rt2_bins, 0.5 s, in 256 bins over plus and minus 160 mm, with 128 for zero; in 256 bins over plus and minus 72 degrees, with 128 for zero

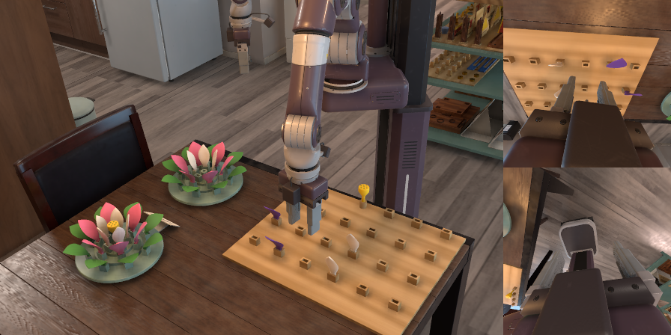R 322 -136 212, 0 0 -100, 0 -100 0, 94. L 188 574 131, 0 -2 -100, 70 -71 1, 44. Base. Camera 239 1498 872, 5 -84 -54, -100 -1 -7

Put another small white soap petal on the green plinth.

0 128 128 128 128 128 128 0 94 170 112 128 128 138 136 128 128 128
